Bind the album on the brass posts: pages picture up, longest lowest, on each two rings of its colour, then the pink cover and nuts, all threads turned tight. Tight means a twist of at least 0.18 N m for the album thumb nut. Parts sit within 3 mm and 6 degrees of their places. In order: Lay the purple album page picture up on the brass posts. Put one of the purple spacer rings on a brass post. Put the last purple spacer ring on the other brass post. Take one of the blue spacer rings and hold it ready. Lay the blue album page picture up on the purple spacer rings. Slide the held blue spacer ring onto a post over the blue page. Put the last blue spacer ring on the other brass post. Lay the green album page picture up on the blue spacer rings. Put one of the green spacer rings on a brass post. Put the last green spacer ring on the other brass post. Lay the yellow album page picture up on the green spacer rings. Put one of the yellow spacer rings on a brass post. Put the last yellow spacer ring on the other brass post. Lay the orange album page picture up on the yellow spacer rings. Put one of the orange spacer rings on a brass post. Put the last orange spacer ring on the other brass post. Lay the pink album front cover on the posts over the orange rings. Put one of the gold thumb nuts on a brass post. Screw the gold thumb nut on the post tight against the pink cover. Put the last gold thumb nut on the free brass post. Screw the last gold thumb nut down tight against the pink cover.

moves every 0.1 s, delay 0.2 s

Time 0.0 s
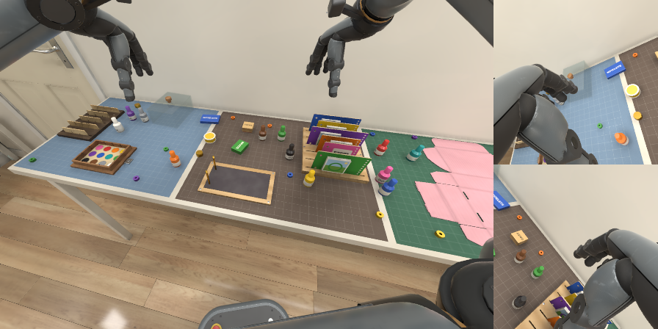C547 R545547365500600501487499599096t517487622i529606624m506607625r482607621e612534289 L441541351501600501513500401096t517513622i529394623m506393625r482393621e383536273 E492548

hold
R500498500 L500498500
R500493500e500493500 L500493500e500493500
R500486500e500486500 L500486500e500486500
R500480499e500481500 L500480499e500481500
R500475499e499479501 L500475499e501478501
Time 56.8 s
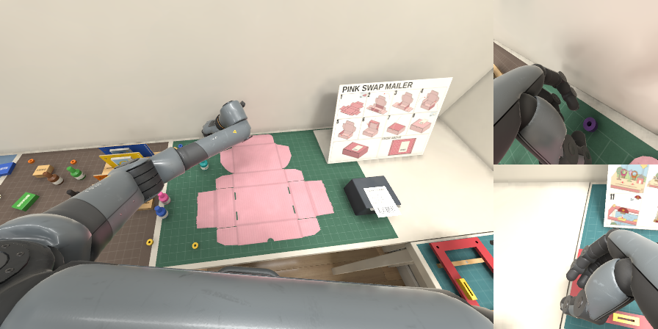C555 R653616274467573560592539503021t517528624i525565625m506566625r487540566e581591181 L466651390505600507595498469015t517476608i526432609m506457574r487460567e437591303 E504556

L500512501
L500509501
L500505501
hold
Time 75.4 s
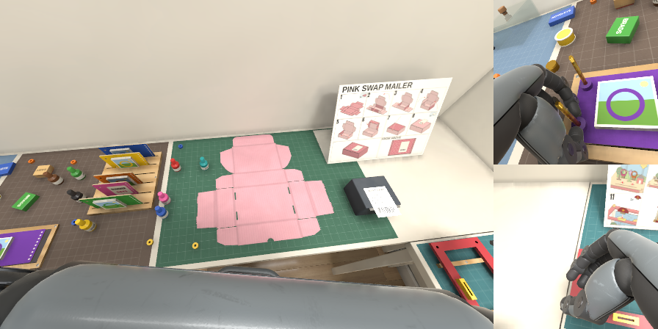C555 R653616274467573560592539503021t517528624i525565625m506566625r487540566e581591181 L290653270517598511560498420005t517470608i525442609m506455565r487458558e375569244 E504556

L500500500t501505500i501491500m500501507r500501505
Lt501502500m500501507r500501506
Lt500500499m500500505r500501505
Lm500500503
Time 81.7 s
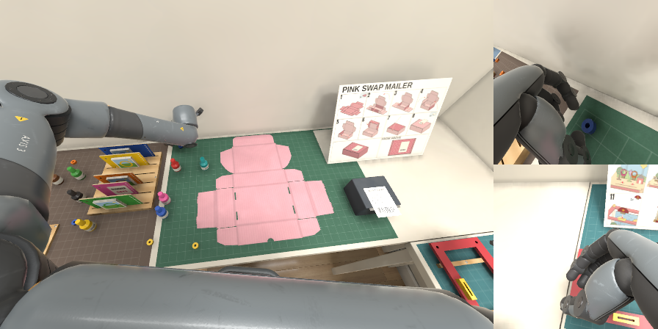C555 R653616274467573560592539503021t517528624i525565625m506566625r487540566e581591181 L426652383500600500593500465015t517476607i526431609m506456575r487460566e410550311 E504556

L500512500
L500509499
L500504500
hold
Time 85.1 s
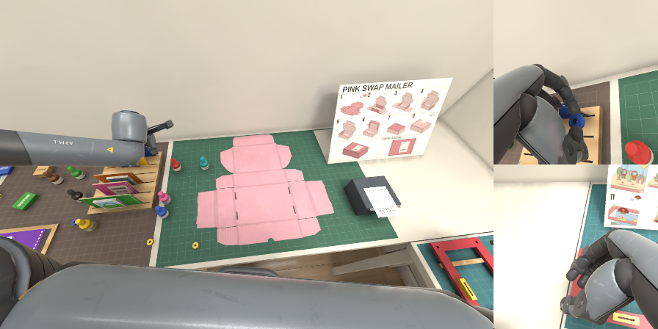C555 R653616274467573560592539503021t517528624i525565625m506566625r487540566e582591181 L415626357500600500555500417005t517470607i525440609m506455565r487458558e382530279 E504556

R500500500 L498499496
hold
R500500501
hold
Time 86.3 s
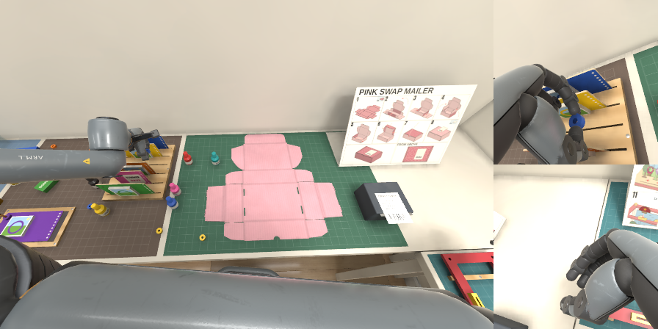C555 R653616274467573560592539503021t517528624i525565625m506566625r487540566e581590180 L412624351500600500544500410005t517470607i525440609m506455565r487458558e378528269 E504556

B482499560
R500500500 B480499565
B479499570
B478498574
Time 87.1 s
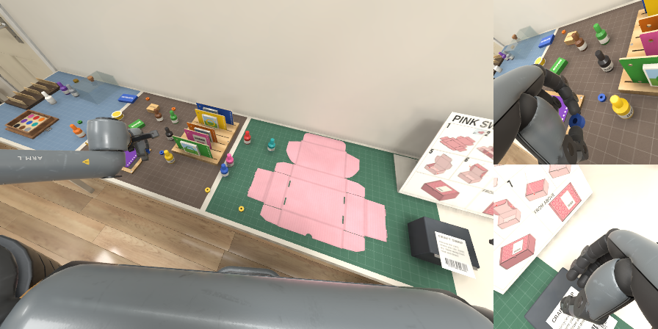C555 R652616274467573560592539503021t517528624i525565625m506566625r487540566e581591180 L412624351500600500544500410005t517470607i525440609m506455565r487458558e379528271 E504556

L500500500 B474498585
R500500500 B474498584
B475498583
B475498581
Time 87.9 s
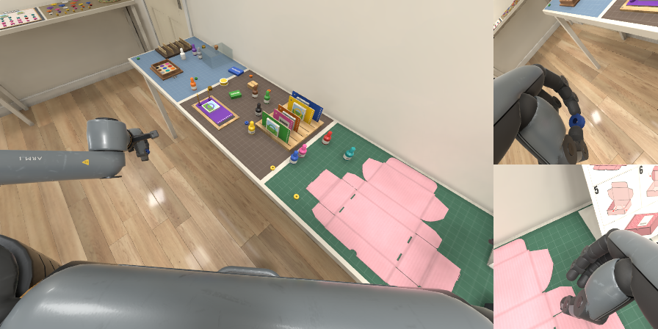C555 R652616274467573560592539503021t517528624i525565625m506566625r487540566e581591180 L412624351500600500544500410005t517470607i525440609m506455565r487458558e379528271 E504556

L501500501 B480498563
R501500500 B482498558
R501500499 B484498552
B486499545
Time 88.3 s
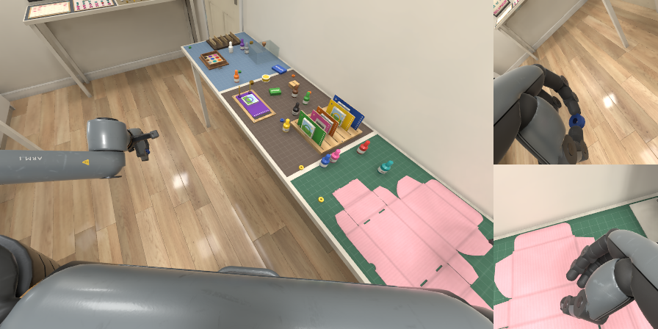C555 R652616274467573560592539503021t517528624i525565625m506566625r487540566e581591180 L412624351500600500544500410005t517470607i525440609m506455565r487458558e379528270 E504556

L501500501 B488499538
B490499532
R501501500 L501500501 B492499526
R500500499 Lt500497499 B495499518
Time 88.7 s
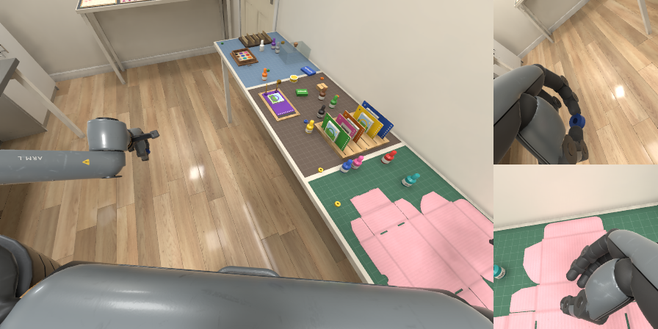C555 R653616274467573560592539503021t517528624i525565625m506566625r487540566e581591181 L412624351500600500544500410005t517470607i525440609m506455565r487458558e378528269 E504556

R500500498 L501500501 B497499510
hold
hold
hold
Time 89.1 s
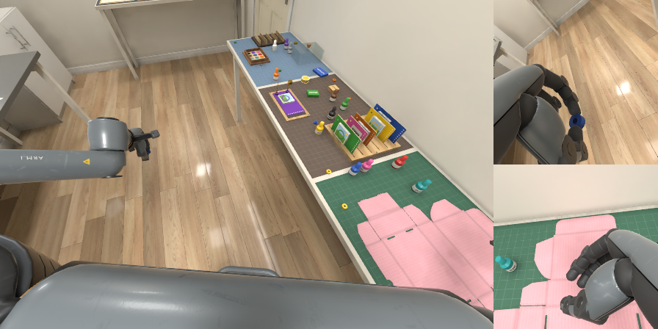C555 R652616274467573560592539503021t517528624i525565625m506566625r487540566e582591181 L413624351500600500544500410005t517469607i525440609m506455565r487458558e378528267 E504556

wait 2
R500500500 B500500500
R502501503501500500500
R506504510503500499500
R511508518505500499500
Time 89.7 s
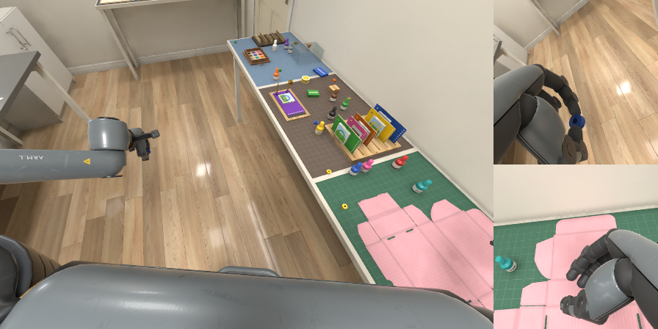C555 R653616274467573560592539503021t517528624i525565625m506566625r487540566e581591181 L413624351500600500544500410005t516469607i525440609m506455565r487458558e377528267 E504556

R514511527508499498500e507517521
R517514535510499498500e508522529
R519516544511499497500e509524536
R519517553511499496500e510523542
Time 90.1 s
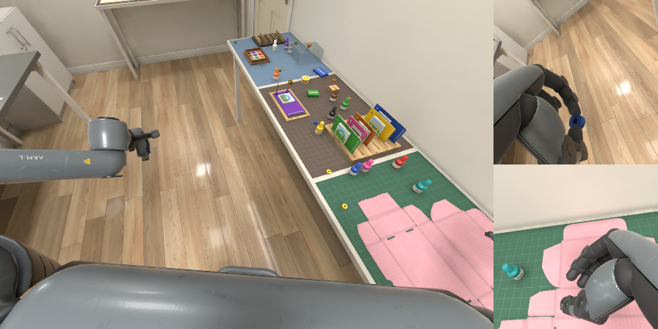C555 R657619281468569565593537507021t517528624i525565625m506566625r487540566e584595186 L413624351500600500544500410005t516469607i525440609m506455565r487458558e377528267 E504556

R517517562512499495500e510523547
R514514568512499494500e510521552
R510511574512498493500e509517556
R505507577511497492500e507512558
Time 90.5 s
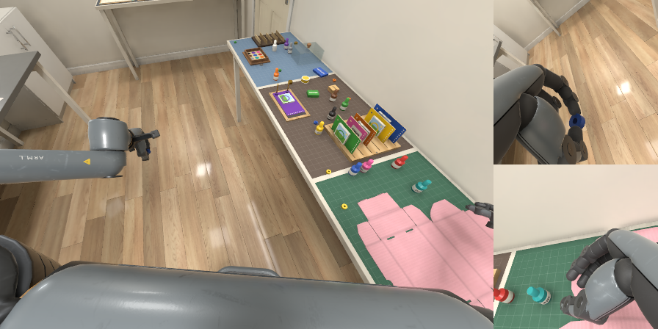C555 R664626303469559575594531515021t517528624i525565625m506566625r487540566e588605204 L413624351500600500544500410005t516469607i525440609m506455565r487458558e377528267 E504556

R501502578510497491500
R497496576509497490500
R494491572508497490500
R491487566507497490500
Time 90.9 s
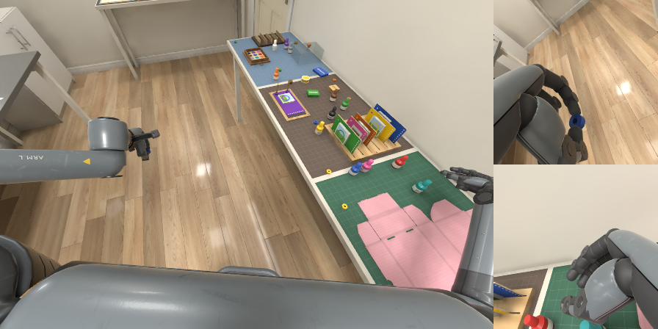C555 R667629336470549582595518524021t517528624i525565625m506566625r487540566e592610228 L413624351500600500544500410005t516469607i525440609m506455565r487458558e377528267 E504556

R490485558506498491500
R491485548505498492500
R492487537504499494500
R494489525503499495500
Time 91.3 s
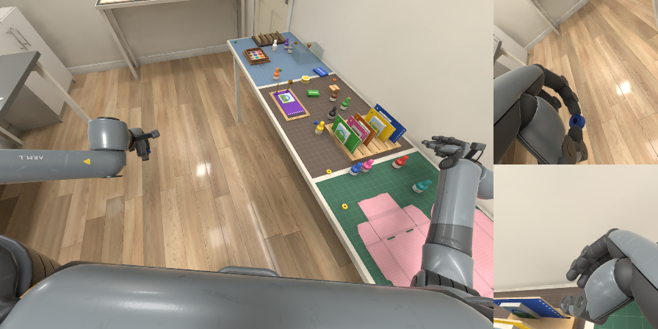C555 R664624365473544586595502530021t517528624i525565625m506566625r487540566e594608249 L413624351500600500544500410005t516469607i525440609m506455565r487458558e377528267 E504556

R496494514
R499497505
hold
hold
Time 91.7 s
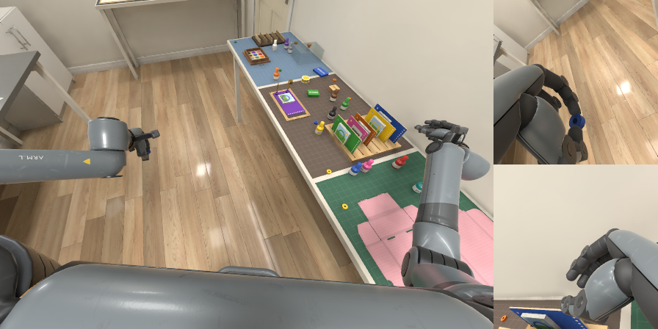C555 R662620377474542587595494532021t517528624i525565625m506566625r487540566e593606258 L413624351500600500544500410005t516469607i525440609m506455565r487458558e377528267 E504556

hold
R500508500
R500516500
R500523500
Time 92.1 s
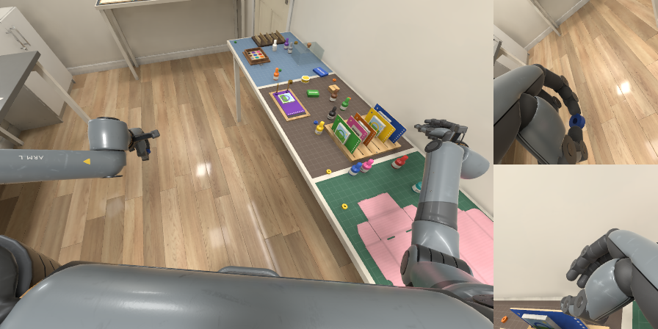C555 R662620377474542587595494531021t517528624i525565625m506566625r487540566e593606259 L413624351500600500544500410005t516469607i525440609m506455565r487458558e377528267 E504556

R500527499
R500525499
R501518499
R500509500500500499500
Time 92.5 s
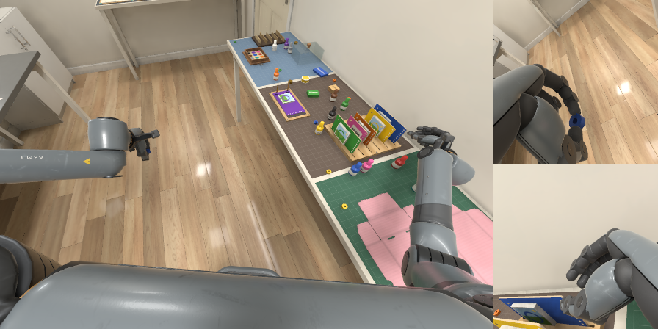C555 R661630377474542587595494532021t517528624i525565625m506566625r487540566e593605259 L413624351500600500544500410005t516469607i525440609m506455565r487458558e377528267 E504556

R500503500
hold
hold
R497501506
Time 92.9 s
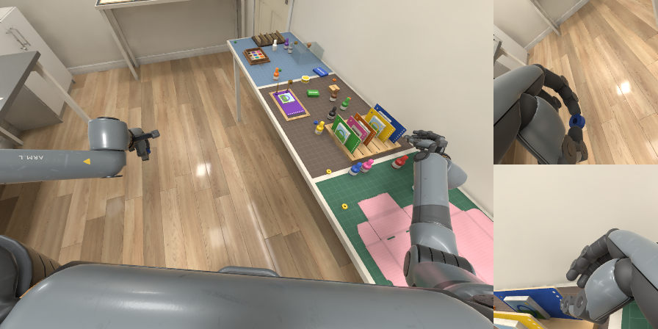C555 R662634377474542587595493532021t517528624i525565625m506566625r487540566e594605259 L413624351500600500544500410005t516469607i525440609m506455565r487458558e377528267 E504556

R494503513500499500500
R494505515
R496506514
R496506513
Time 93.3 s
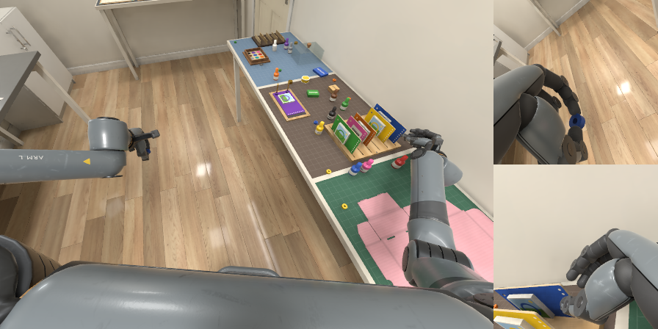C555 R660634380473542587594493532021t517528624i525565625m506566625r487540566e594604261 L413624351500600500544500410005t516469607i525440609m506455565r487458558e377528267 E504556

R496505511
R497503506
R499501502
hold
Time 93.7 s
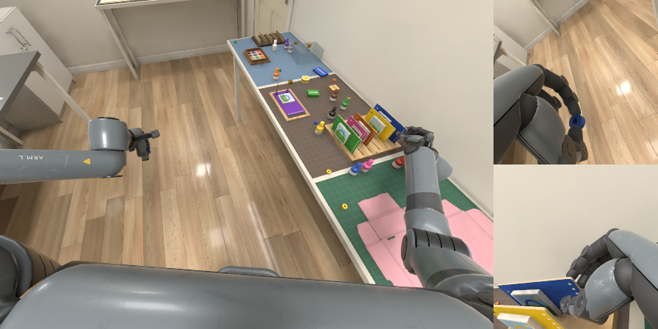C555 R658637385473542587594493533021t517528624i525565625m506566625r487540566e594602266 L413624351500600500544500410005t516469607i525440609m506455565r487458558e377528267 E504556

Rt500504500i500497500m500496500
Rt500506500i500495500m500494500
Rt500506500i500495500m500494500
Rt500506500i499495500m500494500
Rt500506500i499495500m500494500
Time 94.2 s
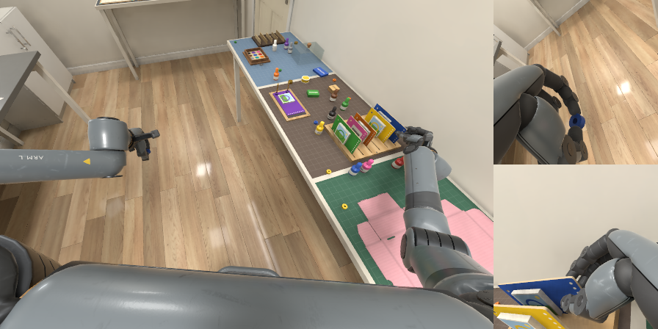C555 R658637385473542587594493533015t517531624i525563625m506563625r487540566e594601267 L413624351500600500544500410005t516469607i525440609m506455565r487458558e377528267 E504556

Rt500506500i499494500m500494500
Rt500506500i499494500m500499499
Rt500504498i500497499m500496498
Rt502515493i499492496m500491495r500500498
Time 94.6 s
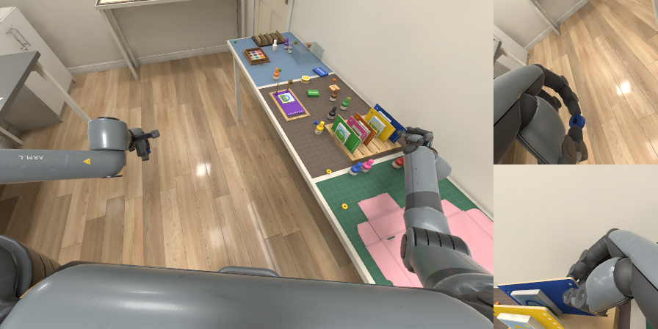C555 R658637385473542587594493532002t517538624i524557625m506557626r487540566e594601267 L413624351500600500544500410005t516469607i525440609m506455565r487458558e377528267 E504556

Rt504527486i499486493m500485492r500500497
Rt505530484i499483492m500483491r500500497
Rr500500497
R500500499i499483492m500483491r500500497
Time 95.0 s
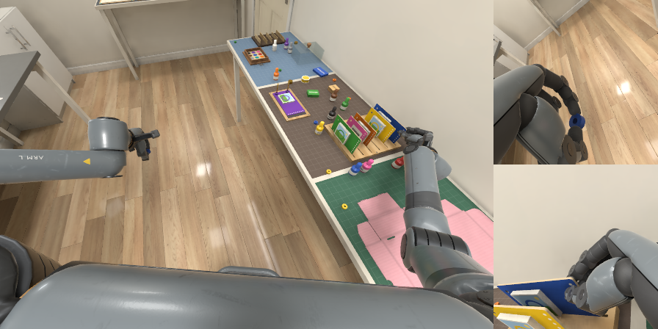C555 R658637385473542587594493532000t517542623i524556625m506556625r487540565e594601267 L413624351500600500544500410005t516469607i525440609m506455565r487458558e377528267 E504556

Rr500500497
Rr500500497
R499498499
R499487500r500501498
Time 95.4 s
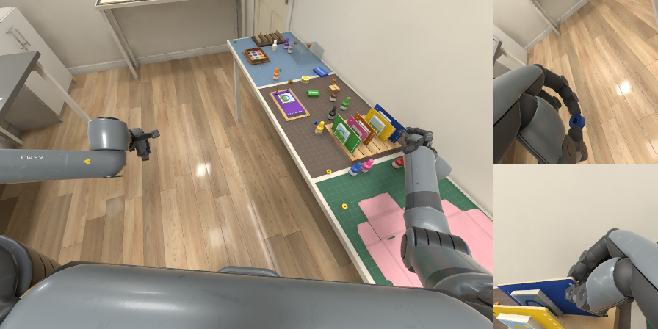C555 R658637386474542587594493532000t517542622i524555624m506555625r487540561e594601267 L413624351500600500544500410005t516469607i525440609m506455565r487458558e377528267 E504556

R499474500
R500456499
R499451497r500501498
R500448499
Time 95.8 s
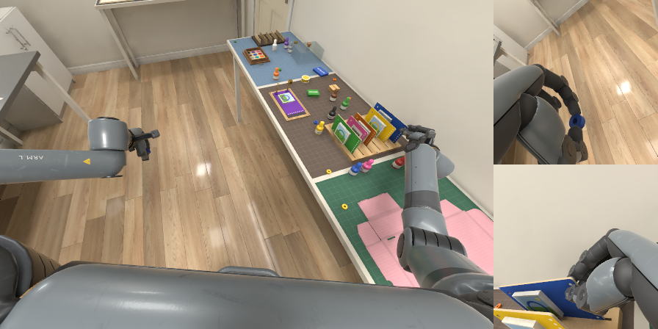C555 R658632386474543587594493532000t516542622i524555624m506555625r487541558e592602267 L412624351500600499544500410005t516469607i525440609m506455565r487458558e377528266 E504556

R498452501499499501500
R483459502495497505500
R466465501490494508500
R452474501486491512500e502498502
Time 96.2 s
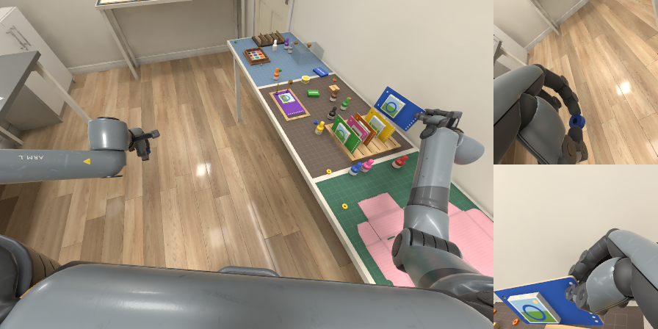C555 R658612385473543586594494533000t517542622i524556624m506555624r487542556e591603267 L413624351500600500544500410005t516469607i525440609m506455565r487458558e377528267 E504556

R444481501484490514500e503495505
R440487502482489515500
R439490502481489515500
R439491502481489516500
